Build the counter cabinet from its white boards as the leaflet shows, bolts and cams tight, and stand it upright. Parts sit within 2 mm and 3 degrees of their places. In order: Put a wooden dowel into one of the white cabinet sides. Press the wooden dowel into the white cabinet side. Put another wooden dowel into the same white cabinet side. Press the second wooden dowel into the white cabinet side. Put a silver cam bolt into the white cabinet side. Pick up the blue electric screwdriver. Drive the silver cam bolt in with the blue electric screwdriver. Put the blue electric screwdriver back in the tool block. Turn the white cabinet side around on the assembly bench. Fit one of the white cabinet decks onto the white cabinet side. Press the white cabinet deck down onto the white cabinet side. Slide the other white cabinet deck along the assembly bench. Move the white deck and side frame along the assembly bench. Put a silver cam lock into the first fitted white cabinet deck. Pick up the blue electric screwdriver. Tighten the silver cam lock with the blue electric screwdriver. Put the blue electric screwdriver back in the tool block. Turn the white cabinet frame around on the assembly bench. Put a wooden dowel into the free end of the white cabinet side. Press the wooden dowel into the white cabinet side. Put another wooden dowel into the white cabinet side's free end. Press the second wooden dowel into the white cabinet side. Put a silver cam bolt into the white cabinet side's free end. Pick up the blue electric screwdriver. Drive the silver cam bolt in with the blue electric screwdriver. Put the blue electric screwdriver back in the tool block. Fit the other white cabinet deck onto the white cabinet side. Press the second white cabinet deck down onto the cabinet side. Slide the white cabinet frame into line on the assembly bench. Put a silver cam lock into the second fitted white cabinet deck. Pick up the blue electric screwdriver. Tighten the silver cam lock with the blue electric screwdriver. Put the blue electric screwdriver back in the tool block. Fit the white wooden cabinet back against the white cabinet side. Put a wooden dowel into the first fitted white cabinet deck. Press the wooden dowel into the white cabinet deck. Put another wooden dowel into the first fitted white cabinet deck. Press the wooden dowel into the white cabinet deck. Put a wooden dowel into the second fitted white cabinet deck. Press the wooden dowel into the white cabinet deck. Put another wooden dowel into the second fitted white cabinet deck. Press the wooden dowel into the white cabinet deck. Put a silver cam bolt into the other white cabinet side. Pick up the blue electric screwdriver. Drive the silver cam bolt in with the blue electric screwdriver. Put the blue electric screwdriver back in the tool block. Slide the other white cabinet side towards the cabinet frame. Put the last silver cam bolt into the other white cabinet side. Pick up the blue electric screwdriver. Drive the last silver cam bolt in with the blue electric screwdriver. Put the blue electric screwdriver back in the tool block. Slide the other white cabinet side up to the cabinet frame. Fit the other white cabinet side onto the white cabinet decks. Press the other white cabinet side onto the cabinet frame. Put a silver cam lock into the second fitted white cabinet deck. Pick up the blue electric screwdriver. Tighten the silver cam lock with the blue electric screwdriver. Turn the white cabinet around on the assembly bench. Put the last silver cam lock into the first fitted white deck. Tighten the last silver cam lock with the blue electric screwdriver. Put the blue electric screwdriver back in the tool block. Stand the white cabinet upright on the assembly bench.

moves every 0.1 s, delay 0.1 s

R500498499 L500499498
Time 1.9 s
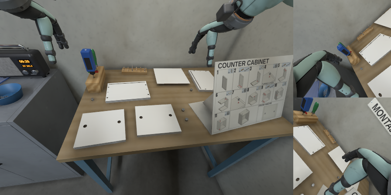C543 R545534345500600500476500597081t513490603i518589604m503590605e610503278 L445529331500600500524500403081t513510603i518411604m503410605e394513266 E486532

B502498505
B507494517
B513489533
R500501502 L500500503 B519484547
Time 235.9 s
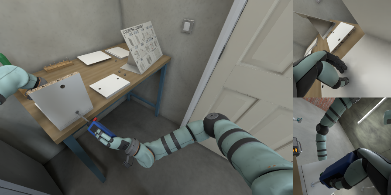C543 R461598313416496555476414456037t513510604i517559606m503560605e567584314 L403602360500600501442500418015t506475603i519447604m506447604e387562270 E486532

hold
hold
hold
hold
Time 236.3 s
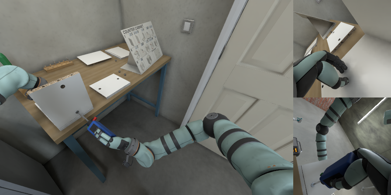C543 R461598313416496555476414456037t512510604i517559606m503560605e567584314 L404602360500600501442500418015t506475603i519447604m506447604e387562270 E486532

R495499504
hold
R494499505
R493499505
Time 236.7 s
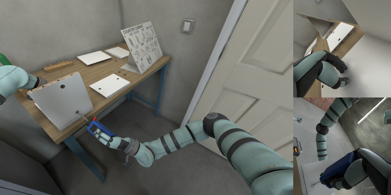C543 R461598313416496554476414456037t511510604i518559606m503560605e566583314 L403602360500600501442500418015t506475603i519447604m506447604e387562270 E486532

Rt502516498i500488496m500492498
hold
hold
hold
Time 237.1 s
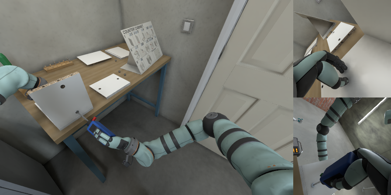C543 R460598313416496554475414455037t511511604i519560605m504561606e566583314 L403602360500600501442500418014t506474603i519448604m506447604e387562270 E486532

hold
hold
R500498501
R506498497
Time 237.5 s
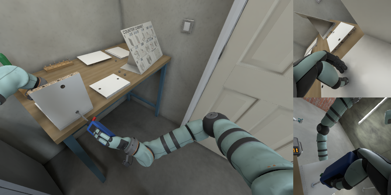C543 R461598313416496554475414455037t511511604i519560605m504561606e567583314 L403602360500600501442501418014t506474603i519448604m506447604e387562270 E486532

R510499494
R511499492
R507499495
hold
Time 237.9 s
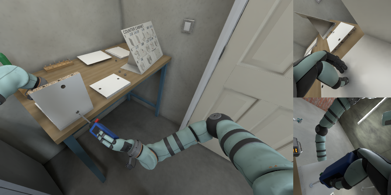C543 R465598310416496555475414456037t513510604i518560605m503560606e571584313 L404602359500600501442500418014t506474603i520447604m506447604e387562269 E486532

hold
hold
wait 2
R501499500
hold
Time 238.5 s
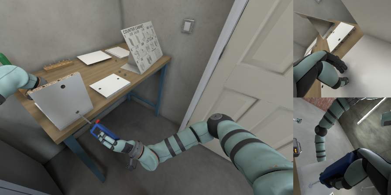C543 R465598310416496555475414456037t513510604i518560605m503560606e571584313 L404602359500600501442500418014t506474603i520447604m506447604e388562269 E486532

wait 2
R500499500t499516498 L500510499
R501499499e499498501 L500508499
R502499499e500498501 L501505498
R503499499e501499500 L501501498
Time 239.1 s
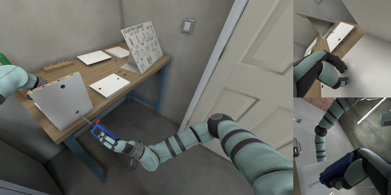C543 R466598309416496555475414456037t513510604i518560605m503560606e571583313 L404602359500600500442500418014t507474603i520447604m506447604e387562269 E486532

R503498498e501500500 L500498498
R503498496e501500500 L500495498i500499500
R503498496 L501492498t501504501i500498501m500498501
R504498497 L502490498
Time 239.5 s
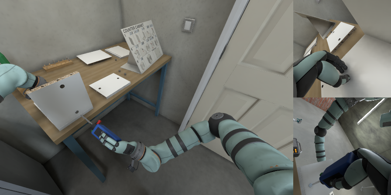C543 R468598308416496555475414456037t513510604i518560605m503560606e573583312 L404601358500600500442500418012t512472603i520447604m506447604e387561267 E486532

R504498497 L502490498
R503498497 L501491499t500502501
R503499498t498516498m501492497 L501492499
R502499498 L501494499
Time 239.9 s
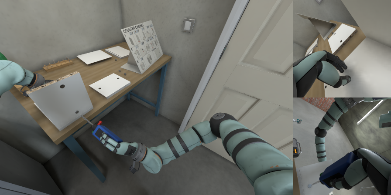C543 R469597307416496555475414456037t513510604i518560605m503560606e573583312 L404597358500600500442500418018t513476604i520445605m506446605e387559268 E486532

hold
R501499499
hold
hold
hold
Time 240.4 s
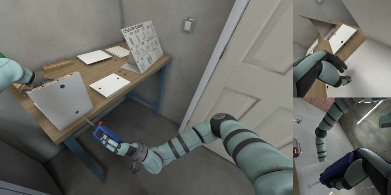C543 R469598307416496555475414456037t512510604i518560605m504560606e574583312 L404596358500600500442500418018t513476605i520445605m506446605e387559268 E486532

hold
R501498498
R502498498 L501499498
R502498498
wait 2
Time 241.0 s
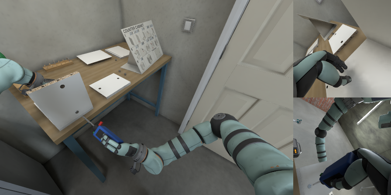C543 R469598306416496555475414456037t512510604i518560605m504560606e574583312 L404596358500600500442500418018t513476605i520445605m506446605e387559268 E486532

R507498495 L501497499
R512498492499501499500 L501495499
R511497497494506495500 L501493499
R507496507488511490500 L501492498
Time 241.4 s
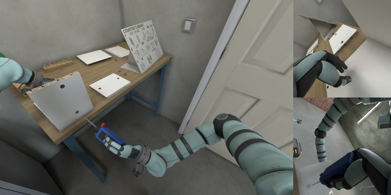C543 R473598305419501558470413461037t512510604i518560605m504560606e578582311 L404595358500600500442500418018t513476605i520445605m506446605e387558268 E486532

R504493516486514489500e509493500 L501492498
R503492523486514489500e507490502 L501492499
R503489527486513490500e506488503 L500491499
R505486527486513491500e505487504 L501491499
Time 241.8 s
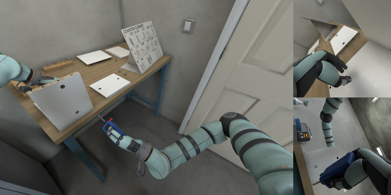C543 R474596315434528570451414488037t511510604i518560605m504560606e582579311 L404592358500600500442500418018t513476605i520445605m506446605e387557268 E486532

R506484526487513492500e504486505 L501489499
R507483526488512494500e502485505 L501487498
R508480526489512495500e502482505 L501486498
R509479525489512495500e501480506 L501486499
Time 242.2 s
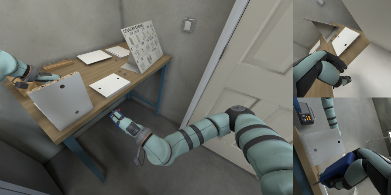C543 R478590327451548573442420514037t511510604i518560605m504560606e583572313 L404588358500600500442500418018t513476605i520445605m506446605e387555268 E486532

R509477524489511495500 L501486499
R510475524489511496500t501516498i499488497 L501487498
R511473523489511496500 L501486499
R512472521488510496500e501471504 L501486499
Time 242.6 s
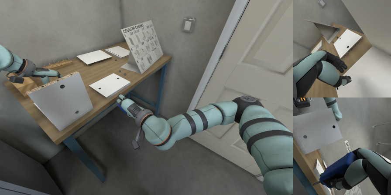C543 R482581338467564570441429537037t512510604i518560605m504560606e584562315 L404582358500600500442500418018t513476605i520445605m506446605e387552269 E486532

R513469519488510497500e501468503 L501486498
R514467519489510497500e502468502 L501486498
R515466518489510497500e502467500 L501486498
R516464517488510498500e502465498 L501486498
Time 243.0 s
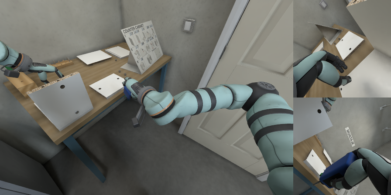C543 R489569347480577561444440558037t512510604i518560605m504560606e585548316 L404577358500600500442500418018t513476605i520445605m506446605e387549269 E486532

R517461516488510498500 L501486499
R519460515487510498500 L501487499
R520457514487510498500 L501486498
R521455513487509498500 L501486498
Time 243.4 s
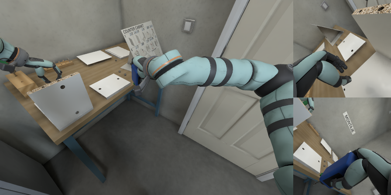C543 R497553354491588547453455576037t512510604i518560605m504560606e587533314 L404572358500600500442500418018t513476605i520445605m506446605e388547270 E486532

R522451511486509499500 L501486498
R524449510486510499500 L500486498
R526446508486509499500 L500486499
R527445506485508499500 L501486499
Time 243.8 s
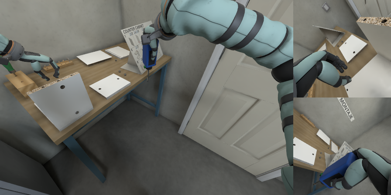C543 R507531359497596527464474589037t512510604i518560605m504560606e586520310 L404567358500600500442500418018t513476605i520445605m506446605e389544271 E486532

R527445503485508499500 L501486498
R527447501486508500500 L501487498
R524459499487507500500 L501492498
R518473497490506499500 L501496498
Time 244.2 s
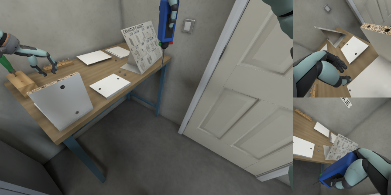C543 R519511359499600505474495596037t512510604i518560605m504560606e582508306 L404562358500600500442500418018t513476605i520445605m506446605e390541271 E486532

R510486498494503499500m500491496
hold
hold
hold
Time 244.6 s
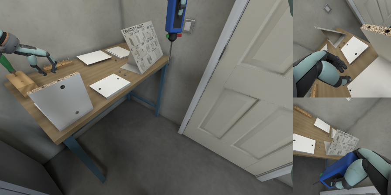C543 R521508359500600500476500597037t512510604i518560605m504560605e580505305 L404562358500600500442500418018t513476605i520445605m506446605e390541271 E486532

hold
hold
R500498497 L500498498
L500498498
hold
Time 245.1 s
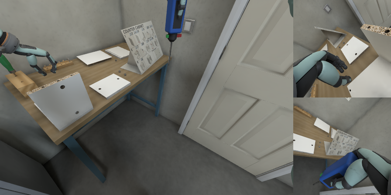C543 R521508359500600500476500597037t512510604i518560605m504560605e580505305 L404562358500600500442500418018t513476605i520445605m506446605e390541271 E486532

hold
B501499502
B504496507
B507491515
B511486523
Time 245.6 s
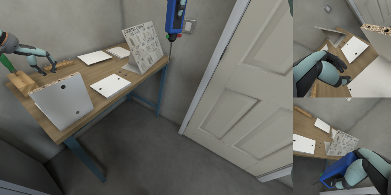C543 R521507359500600500476500597037t512510604i518560605m504560605e581506307 L404562358500600500442500418018t513476605i520445605m506445605e390541272 E486532

B516482531
B520478539
B524474546
B527470552
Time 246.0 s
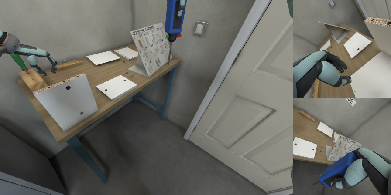C543 R521508359500600500476500597037t512510604i518560605m504560605e580506309 L404562358500600500442500418018t513476605i520445605m506445605e390541272 E486532

B530467558
B533465564
B536462569
B539459573
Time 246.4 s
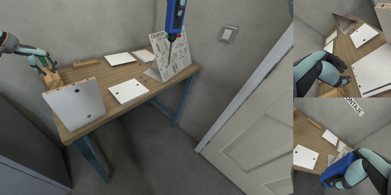C543 R521508359500600500476500597037t512510604i518560605m504560605e579506310 L404562358500600500442500418018t513476605i520445605m506445605e390541271 E486532

B541458576
B542456579
B542456580
B544455582
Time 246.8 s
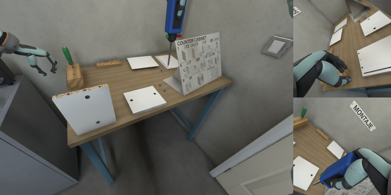C543 R521508359500600500476500597037t512510604i518560605m504560605e579505310 L404562358500600500442500418018t513476605i520445605m506445605e390541271 E486532

R499497497 B544455582
B543455582
B543456581
B542457578
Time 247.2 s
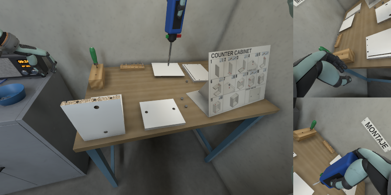C543 R521508359500600500476500597037t512510604i518560605m504560605e579506310 L404562358500600500442500418018t513476605i520445605m506445605e390541271 E486532

B540458575
B537460572
B535463567
B532465562
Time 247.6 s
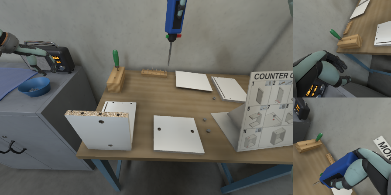C543 R521508359500600500476500597037t512510604i518560605m504560605e579505308 L404562358500600500442500418018t513476605i520445605m506445605e389541270 E486532

B529468556
B526472550
B523476543
B519479536
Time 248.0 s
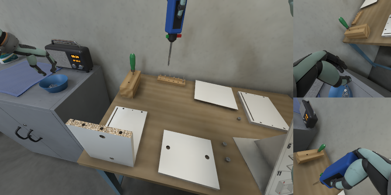C543 R521508358500600500476500597037t512510604i518560605m504560605e580505307 L404562358500600500442500418018t513476605i520445605m506445605e389541270 E486532

B514483529
B510488521
B507493513
hold
